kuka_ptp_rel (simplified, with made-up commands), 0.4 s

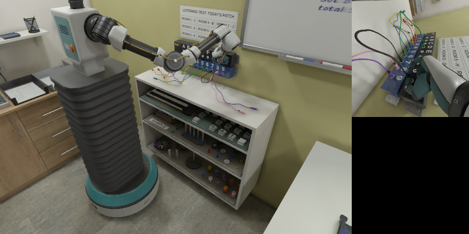R joints 45 42 65 76 -92 -113, 582 -460 1042, 61 -2 -79, -3 100 -5, 2, tips 20 33 107, 25 56 108, 6 45 63, -10 43 56, -22 42 50. Torso joints 413. Base. Camera -526 -1111 1549, 59 56 -58, 67 -74 -3

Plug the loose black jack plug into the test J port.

PTP_REL {A1 -0.01, A2 0.07, A3 -0.08, A4 0.09, A5 0.01, A6 -0.08}
GRIP(7.8)
SET_thumb({thumb_x -0.8, thumb_y -3.3, thumb_z -0.4})
SET_index({index_x -0.4, index_y 5.5, index_z -0.1})
SET_middle({middle_x 0.0, middle_y -0.9, middle_z 3.0})
SET_ring({ring_x 0.1, ring_y -2.1, ring_z 1.9})
SET_little({little_x -0.5, little_y -2.0, little_z 2.0})
SET_base({forward 0.0, left 0.2, turn_left 0.04})
